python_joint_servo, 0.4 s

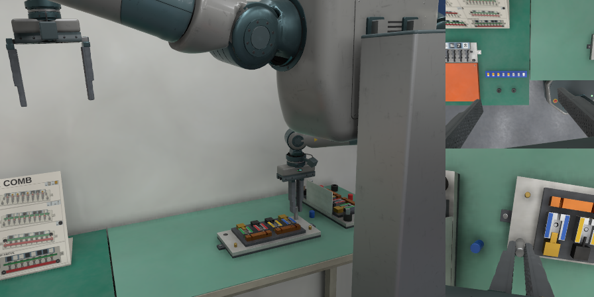R joints 33 38 -66 108 -135 88 69, 462 -199 61, 0 0 -100, 14 99 0, 15. L joints 9 108 1 117 110 -91 26, 401 529 534, 0 0 -100, 0 -100 0, 128. Torso joints 928. Base. Camera -500 593 608, 86 -45 -25, -48 -88 -5
right.servo_j([0.581, 0.671, -1.151, 1.891, -2.352, 1.535, 1.205])
right.gripper.move(0.015)
left.servo_j([0.162, 1.880, 0.015, 2.044, 1.926, -1.589, 0.454])
left.gripper.move(0.128)
torso.move(0.928)
base.move(0.000, 0.000, 0.000)

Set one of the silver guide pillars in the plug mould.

right.servo_j([0.575, 0.667, -1.154, 1.879, -2.360, 1.524, 1.201])
right.gripper.move(0.000)
